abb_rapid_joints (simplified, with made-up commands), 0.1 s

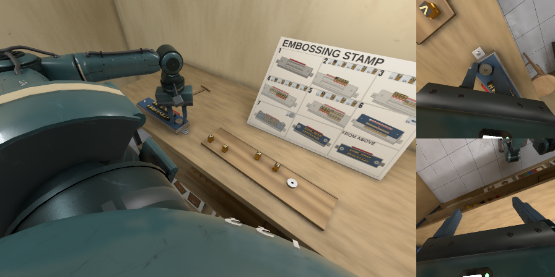R joints 40 112 -14 123 -60 103 -153, 260 -404 257, 0 0 -100, 0 100 0, 110. L joints 101 101 -107 115 86 -86 67, 306 482 44, 0 0 -100, -80 61 0, 34. Torso joints 335. Base. Head 49 47. Camera 81 61 443, 45 52 -73, 76 -65 0
T_ROB_R: MoveAbsJ [40.4,111.8,-13.9,123.3,-59.9,103.2,-153.4], v10, fine, tool0;
T_ROB_R: g_MoveTo 110.0;
T_ROB_L: MoveAbsJ [100.8,100.9,-106.5,114.9,85.7,-85.6,67.1], v10, fine, tool0;
T_ROB_L: g_MoveTo 33.5;
Set_torso [334.8];
Set_base [0.0,0.0,0.0];
Set_head [49.3,46.8];

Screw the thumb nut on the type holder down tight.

T_ROB_R: MoveAbsJ [40.4,111.8,-13.8,123.3,-59.9,103.2,-153.4], v10, fine, tool0;
T_ROB_L: MoveAbsJ [100.7,100.9,-106.4,114.9,85.7,-85.5,92.6], v10, fine, tool0;
Set_base [-0.1,0.1,0.0];
